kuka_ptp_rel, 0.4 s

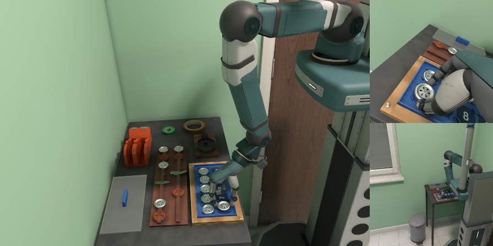R joints -24 76 123 -62 32, 414 189 854, 2 36 -93, 100 -3 1, 20, tips 15 21 124, 15 69 126, 6 44 67. Torso joints 858. Base. Camera 510 860 1550, 1 -86 -51, -100 3 -6

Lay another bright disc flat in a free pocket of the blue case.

PTP_REL {A1 -0.04, A2 0.57, A3 -0.51, A4 -0.05, A5 0.03}
GRIP(17.9)
SET_thumb({thumb_x -0.9, thumb_y -5.2, thumb_z 0.7})
SET_index({index_x -0.7, index_y 4.8, index_z 1.4})
SET_middle({middle_x 0.1, middle_y 0.0, middle_z -0.9})
